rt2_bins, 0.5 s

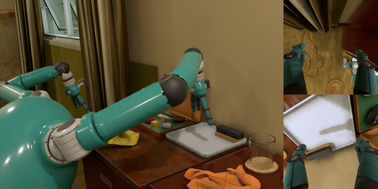R 641 -188 99, 17 0 -99, 33 94 6, 126, tips 0 -76 145, 12 74 146, -12 74 147. L 358 421 41, 33 0 -94, 1 -100 0, 126, tips 0 75 145, 12 -74 147, -12 -74 147. Base. Camera -139 -1131 520, 46 85 -26, 87 -50 -7

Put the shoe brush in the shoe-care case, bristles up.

0 153 87 125 119 119 175 0 128 128 128 128 128 128 128 128 128 128 128 128 128 128 128 0 128 128 128 128 128 128 128 128 128 128 128 128
